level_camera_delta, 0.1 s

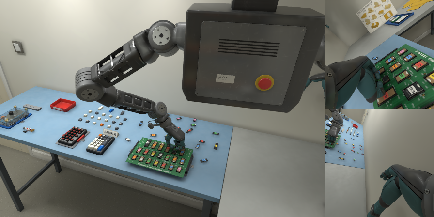R 693 496 941, 1 100 1, -60 0 80, 96, tips 15 -12 123, 21 106 124, 4 106 125, -13 107 122. L 71 774 887, -1 100 0, -94 -1 35, 1, tips 18 -34 106, 18 -57 108, 7 -43 74, -10 -40 66. Base. Camera 803, 1 52 85, 100 -1 0

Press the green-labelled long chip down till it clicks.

L500508500500500500499t500498500i500501500m500499499r500500500
